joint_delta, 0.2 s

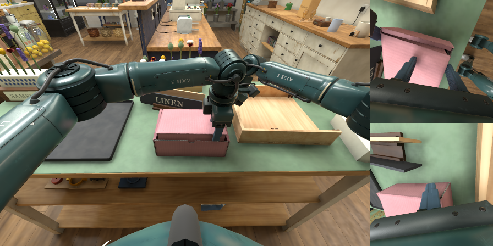R joints 85 29 -89 63 -75 68 32, 610 -120 71, 10 43 -90, 0 -90 -43, 0. L joints 91 -3 -89 74 -96 90 -14, 472 -95 107, 13 0 -99, -99 1 -13, 65. Torso joints 362. Base. Head 0 42. Camera 112 0 456, 74 0 -67, 0 -100 0

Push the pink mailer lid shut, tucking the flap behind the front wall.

R500500500500500500500501 L481469518389565539419501 B500500500 E501500
